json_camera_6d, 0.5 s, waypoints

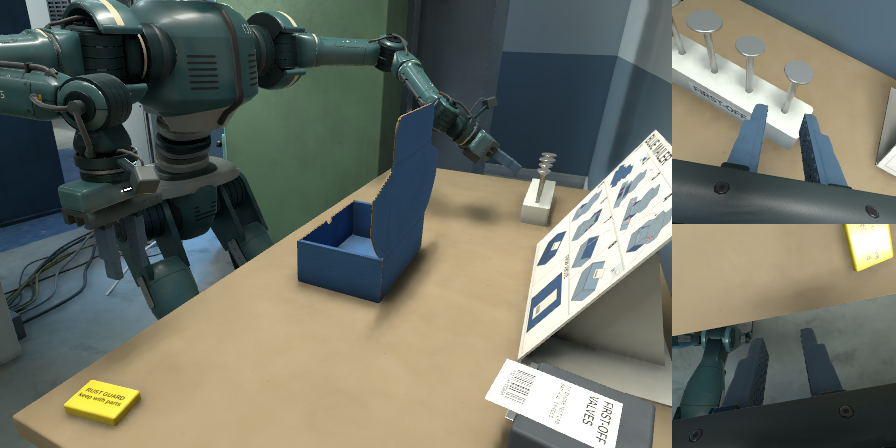R -278 52 606, -1 92 38, -43 34 -84, 30. L 419 -140 1081, 83 53 14, -10 39 -92, 30. Base. Camera 1210, 2 -92 -39
{"right": {"position": [-0.278, 0.052, 0.606], "rotation": [0.903, 0.170, -0.394, -0.429, 0.344, -0.835], "gripper": 0.030}, "left": {"position": [0.419, -0.140, 1.081], "rotation": [0.541, -0.751, -0.378, -0.100, 0.389, -0.916], "gripper": 0.030}, "base": [0.000, 0.000, 0.000]}

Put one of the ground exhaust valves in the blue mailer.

{"right": {"position": [-0.278, 0.052, 0.606], "rotation": [0.903, 0.170, -0.394, -0.429, 0.344, -0.835], "gripper": 0.030}, "left": {"position": [0.486, -0.089, 1.088], "rotation": [0.541, -0.749, -0.382, -0.108, 0.389, -0.915], "gripper": 0.030}, "base": [0.000, 0.000, 0.000]}
